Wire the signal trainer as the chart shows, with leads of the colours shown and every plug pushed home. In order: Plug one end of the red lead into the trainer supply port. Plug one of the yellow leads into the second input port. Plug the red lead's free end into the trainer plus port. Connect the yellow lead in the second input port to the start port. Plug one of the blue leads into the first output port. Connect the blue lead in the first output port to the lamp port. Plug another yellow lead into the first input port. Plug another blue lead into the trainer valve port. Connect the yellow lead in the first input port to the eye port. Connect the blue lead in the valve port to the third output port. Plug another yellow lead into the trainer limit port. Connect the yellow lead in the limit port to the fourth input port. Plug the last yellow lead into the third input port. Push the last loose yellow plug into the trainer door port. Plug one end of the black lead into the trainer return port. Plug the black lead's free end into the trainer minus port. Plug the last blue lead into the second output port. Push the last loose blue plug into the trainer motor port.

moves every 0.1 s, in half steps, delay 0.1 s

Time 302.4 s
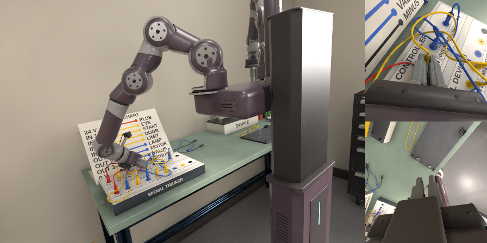C513 R604522549500600500599500483013e599416500 L446594456543565562582500443011e462501418

hold
L502498500
hold
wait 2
R507514509499506494507 L500498500500500500510
R514532523501512486500 L500498498500500500507
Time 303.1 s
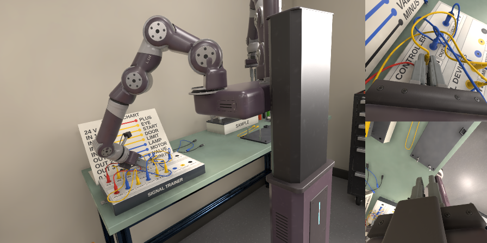C513 R604522549500600500599500483013e599416500 L446594456543565562582500443011e462500418

R524554542504520476500 L497492494
R531572555507528465500 L495484488498500500500
R532580563513530463500 L490466481
R532580565521528466500 L483446473
R532582567529526467500 L477426472500498500500
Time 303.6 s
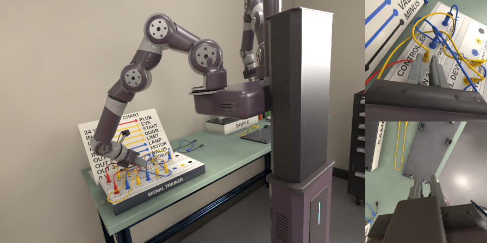C513 R610538561524597501591479464020e596426518 L445590454543566561582499443018e462497417

R531584571533524469500 L474416478498494500500
R529584576540520474500 L456422502498480496500
R529584578544516480500 L438432526495464492500
R525584576547512488500 L422444545493450491500
R525582576550508493500 L413452554493440491500
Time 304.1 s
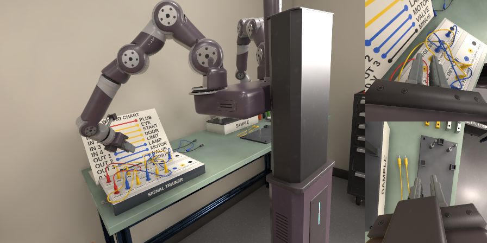C513 R618564582550584523573474436020e592456538 L431569454532568567592495461018e462482416

R523580570546506498500 L412456550493436491500
R518576561540502502500 L418454542491434493500
R514574543531500505500e508556501 L421452534491430491500e522460522
R509572527520498504500 L426450527491426491500
R505558516512498503500e504572498 L437450516489424491500
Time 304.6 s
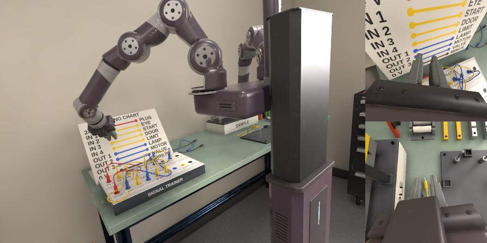C513 R623584597552573545569496428020e594478542 L411559465500572570598486515018e464474420

R503538506 L452450502489424491500
R502516500 L469450487489424491500
L482450478489424489500
L499452470489428489500
R500498498 L513456465489434491500
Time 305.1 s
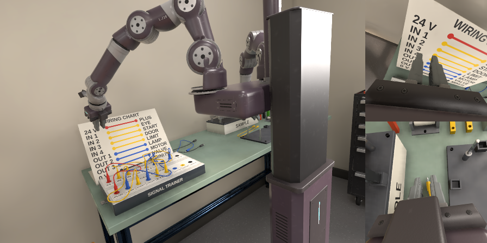C513 R623593599551571549569500428020e595489541 L399546465464580548563482576018e473457425

L517468470491452493500
L516480478494470497500
L516490480496480496500
L514490481496482496500
L514488483496482496500
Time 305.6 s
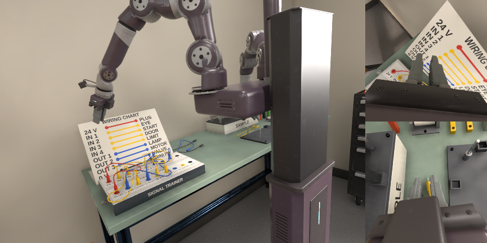C513 R623593599550571549570500428020e595489541 L403538458453585525525485596018e477439429

L514488483498482496500
L514488483498482496500
L517488484498482496500
L519488484498484498500
L522494480496484498500
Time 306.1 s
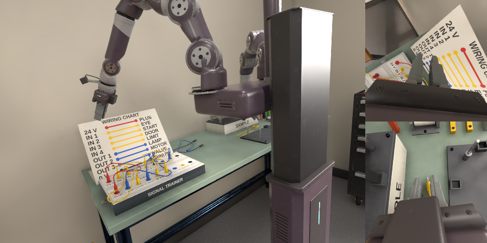C513 R623593599550571549569500428020e595489541 L407534455452586515508487599018e474427432

L522494478496484496500
L524494480496484496500
L522492482496484496500
L522490482496484496500
L522490482498484496500
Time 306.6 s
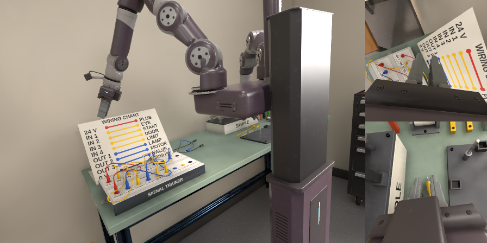C513 R623593599550571549569500428020e595488541 L412531450452588506493490599018e477423432

L524490480498480496500
L549480465495468494500
L578470451493454493500
L591468445493450493500
L588472450493454491500
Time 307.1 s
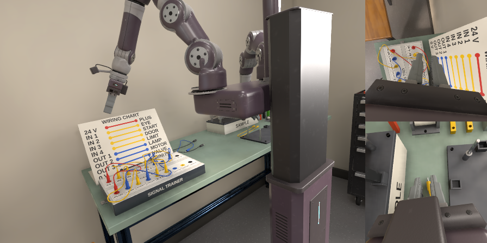C513 R623593599550571549569500428020e595489541 L423527443456589491469494595018e485418431

L567480460493464493500
L546488472495474494500
L523494484498486496500
hold
hold
